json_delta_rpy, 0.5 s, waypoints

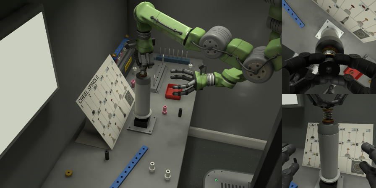R 465 -41 1030, 98 18 -9, 18 -98 0, 112, tips 18 -64 146, 18 64 147, -18 64 147, -18 -64 146. L 606 -13 1111, 0 0 -100, 52 -85 -1, 11, tips 18 14 130, 18 -13 131, -18 -8 130, -18 9 129. Base. Camera 416 1080 1812, 14 -78 -61, -98 -19 1

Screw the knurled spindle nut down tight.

{"right": {"position": {"x": 0.0, "y": 0.5, "z": 0.1}, "thumb": {"thumb_x": 0.0, "thumb_y": 0.7, "thumb_z": 0.0}, "index": {"index_x": 0.0, "index_y": -0.4, "index_z": 0.0}, "middle": {"middle_x": 0.0, "middle_y": 0.6, "middle_z": 0.0}, "ring": {"ring_x": 0.0, "ring_y": -0.1, "ring_z": -0.1}}, "left": {"position": {"x": 1.5, "y": 1.0, "z": 1.1}, "rotation": {"roll": -0.3, "pitch": -0.1, "yaw": -63.0}, "grip": 0.00, "thumb": {"thumb_x": 0.0, "thumb_y": -6.1, "thumb_z": -2.9}, "index": {"index_x": 0.0, "index_y": 9.3, "index_z": -4.5}, "middle": {"middle_x": 0.0, "middle_y": 4.0, "middle_z": -3.0}, "ring": {"ring_x": 0.0, "ring_y": -5.1, "ring_z": -3.0}}, "base": {"forward": -0.1, "left": 0.0, "turn_left": 0.0}}
